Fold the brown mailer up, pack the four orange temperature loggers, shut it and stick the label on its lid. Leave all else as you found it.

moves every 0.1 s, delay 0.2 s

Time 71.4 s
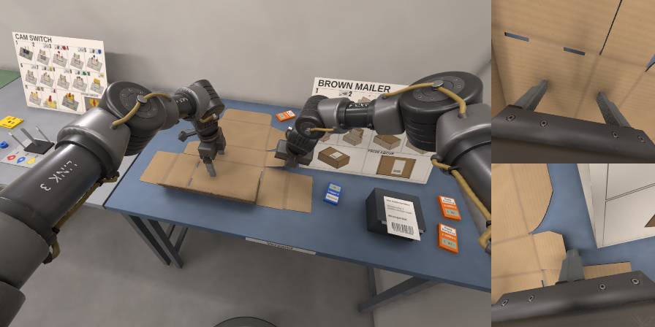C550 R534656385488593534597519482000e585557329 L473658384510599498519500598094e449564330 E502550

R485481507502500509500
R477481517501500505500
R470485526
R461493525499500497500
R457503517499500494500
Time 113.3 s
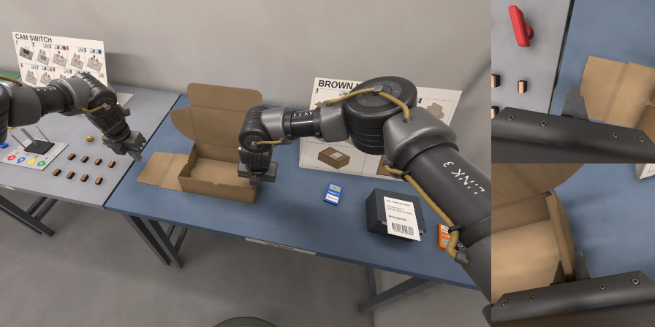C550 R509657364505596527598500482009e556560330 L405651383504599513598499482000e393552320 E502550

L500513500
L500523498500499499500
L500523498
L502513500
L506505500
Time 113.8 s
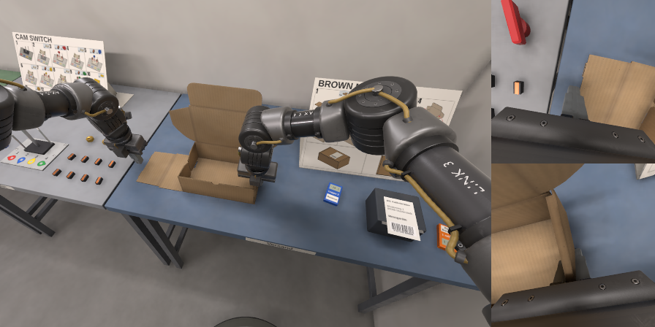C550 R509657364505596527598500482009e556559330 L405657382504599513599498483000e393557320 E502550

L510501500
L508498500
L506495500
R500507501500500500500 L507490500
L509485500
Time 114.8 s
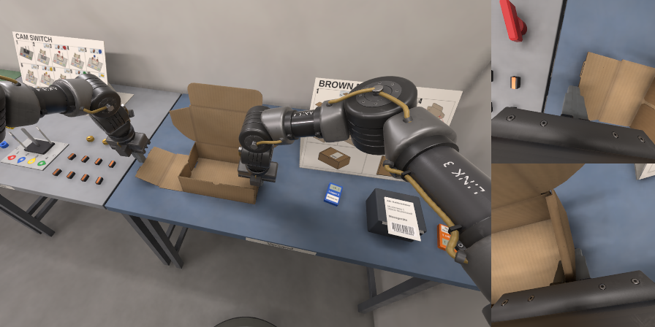C550 R510657364505596527598500482009e556560330 L411649381503599514599499484000e392549320 E502550

L478502506
L472521506
L479535504
L491528503
hold
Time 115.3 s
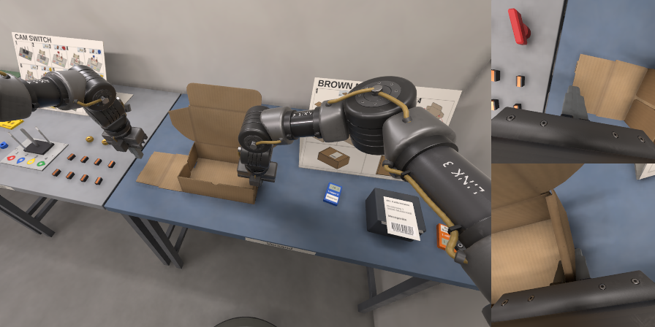C550 R510657364505596527598500482009e556559330 L407650382504599513599498483000e392553320 E502550

L501501502
hold
hold
L500495501
L500491501
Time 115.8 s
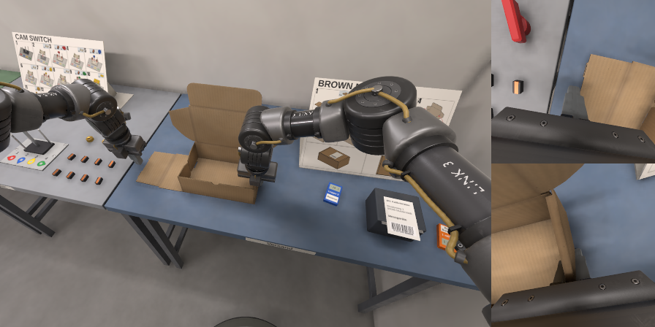C550 R509657364505596527598500482009e556559330 L405655382504599513599498483000e392555320 E502550

L501502501
L501518501
L502522500
L503513501
L507505500
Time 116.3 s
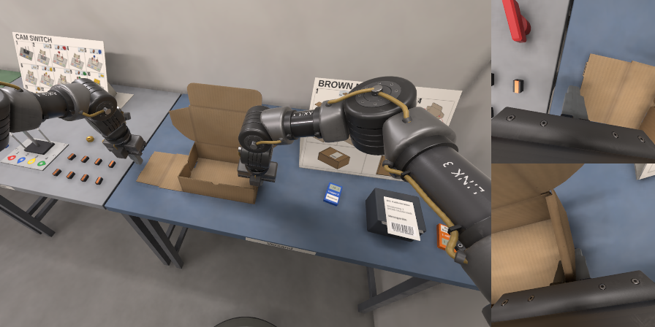C550 R509657364505596527598500482009e556559330 L405657382504599513599498483000e393557320 E502550

L509502499
L508499500
L506495500
L508490500
L510485500
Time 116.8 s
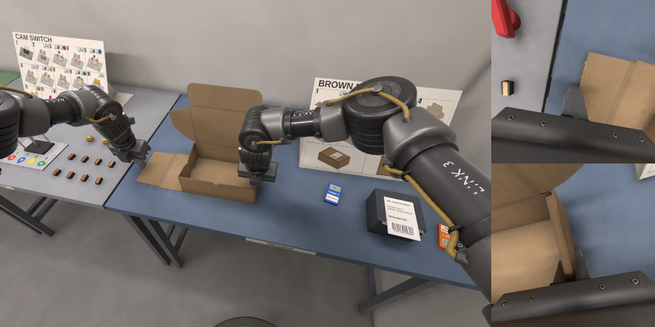C550 R510657364505596527598500482009e556559330 L408658381503599514599499484000e393557320 E502550

L513481499e499482499
L517479498e499482500
L521479498e500484501
L521482498
L503491501
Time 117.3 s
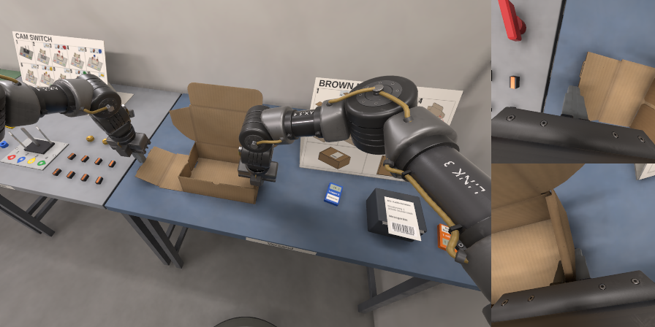C550 R510657364505596527598499482009e556560330 L411649381503599514599499484000e392549320 E502550

L483503505
L474522507
L480535505
L490529502500500500500
hold
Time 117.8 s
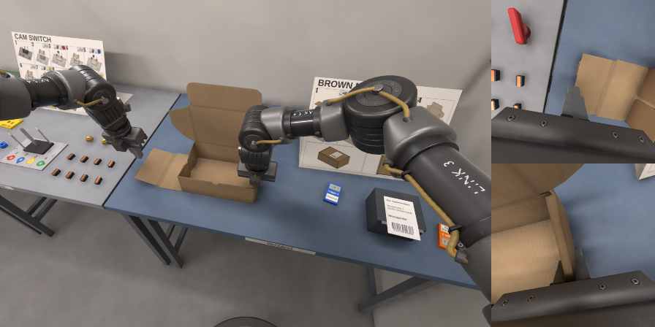C550 R509656364505596527598500482009e556559330 L407650382504599513599498483000e391553320 E502550

hold
hold
hold
L502508502
L505513501
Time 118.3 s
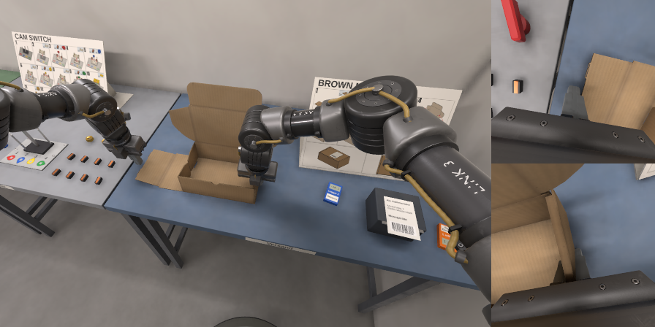C550 R509656364505596527598500482009e556559330 L405655382504599514599498483000e392555320 E502550

L508512500
L508505500499500498500
L507495500498500492500
L507487500497500485500
L509482499496500481500
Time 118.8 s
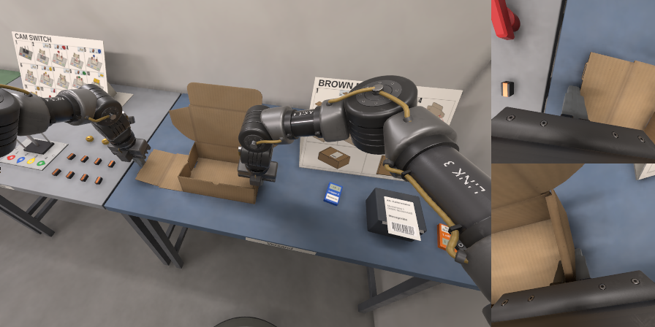C550 R509656364505596527598500482009e556559330 L408658382506599513599496483000e392557320 E502550

L511482499496500481500
L513483499498500486500
L514483499499500492522
L517474503500500497500
L520466506501499498540
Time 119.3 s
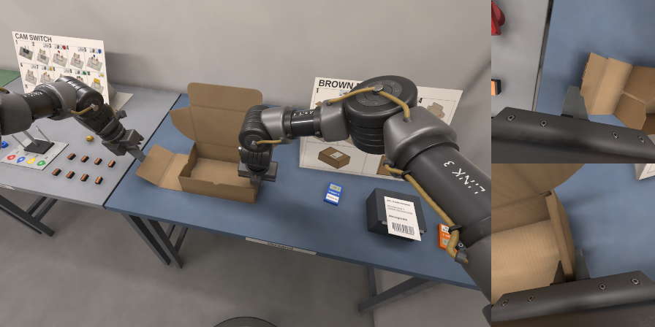C550 R510656364505596527598499482009e556559330 L413649381533594509594469484000e387555317 E502550

L524465504503499496540
L528473499503498494540
L532487495503498490539
L533498496503497489500
L522503497502498492500
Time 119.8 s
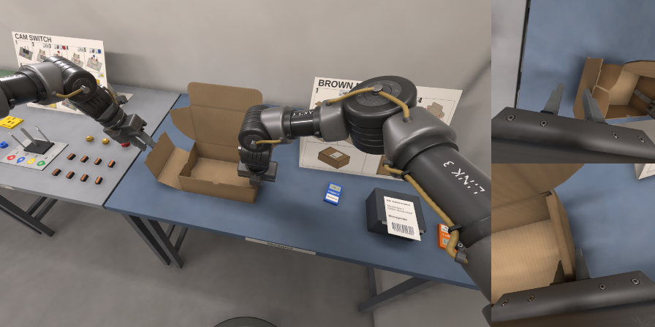C550 R509656364505596527598500482009e556559330 L422635381538592512592464484043e383548315 E502550

L509502500501499496500
hold
hold
hold
L518509500501499495518e500509499
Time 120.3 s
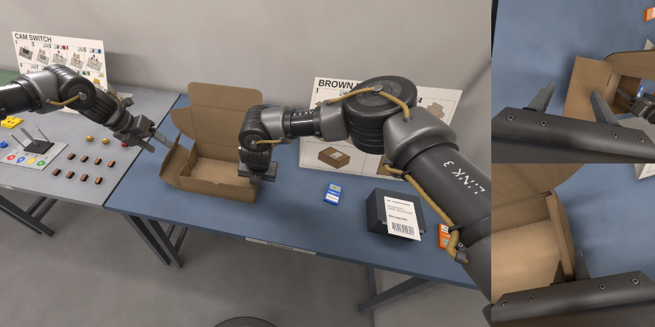C550 R510656364505596527598500482009e556559330 L431634380548586517588454485067e379552312 E502550

L535515497503498491500e498519497
L545515494505497494500e500517498
L545509493507497500508
L544503493508497508500
L539502493508498516504
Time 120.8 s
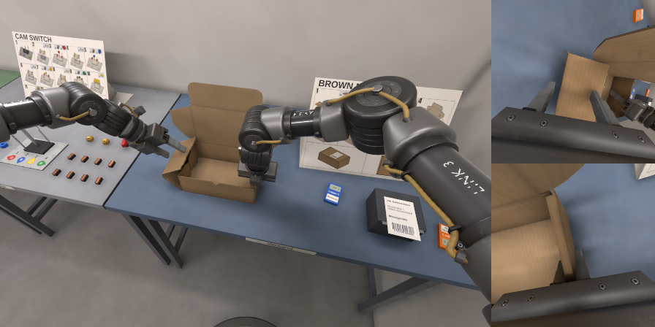C550 R510657364505596527598500482009e556560330 L447638378553581524585450485068e380558312 E502550

L526506496507499523500
L511512499506500528491
L500519501506500528500
L497522502506500523484
L493525503505500514500
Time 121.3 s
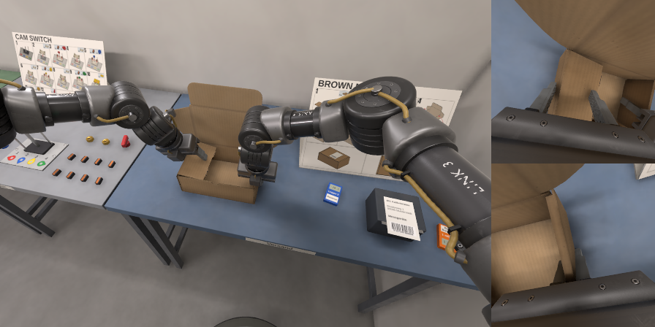C550 R509657364505596527598500482009e555560330 L458641376523591534597483482063e392554320 E502550

L494526502502500505460
L487525500493500502460
L486520497486500502490
L490514496488500502490
L496508496494500501494
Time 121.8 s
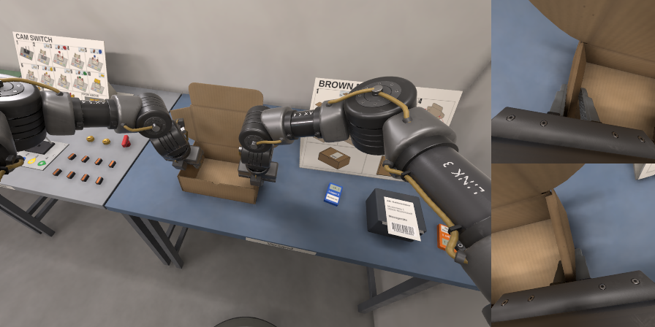C550 R510657364506596527598499482009e556560330 L453651376506594535598500482016e403557325 E502550

L497501500498499500486
L499499500
hold
hold
hold
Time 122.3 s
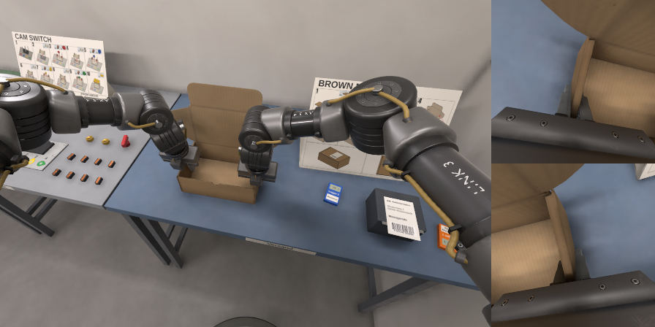C550 R509657364505596527598500483009e556559330 L452653375505596528598500483009e404557325 E502550

hold
hold
L497503500503500502510
L495505500506499505507e503500501
L495510501508499505500e500503500
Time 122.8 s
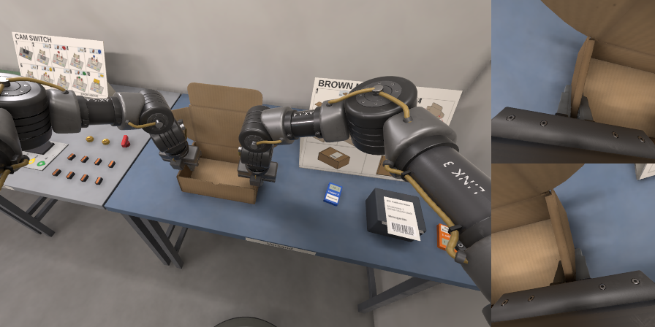C550 R509657364505596527598500483009e556559330 L451653375504596529598501483009e404557325 E502550

L498512503508500502500e499507499
L498515503505500500500
L498518502502500499500
L499521501
L499521502502500498500
